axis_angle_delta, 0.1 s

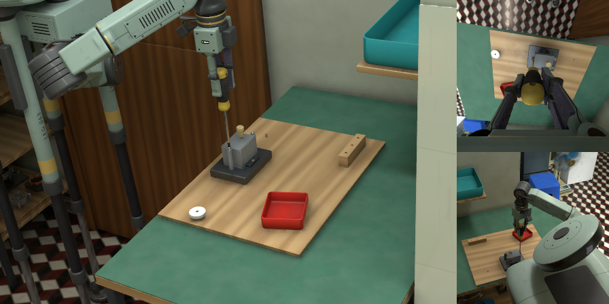R 627 -43 260, 0 0 -100, -13 99 0, 31. Base. Camera 1503 -1283 1008, -49 70 -52, 85 52 -11

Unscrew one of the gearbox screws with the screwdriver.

position: 0.1 0.0 -0.3; rotation: 0.00 0.00 1.00 7.0; gripper: 0.0
base: 0.0 0.0 0.0
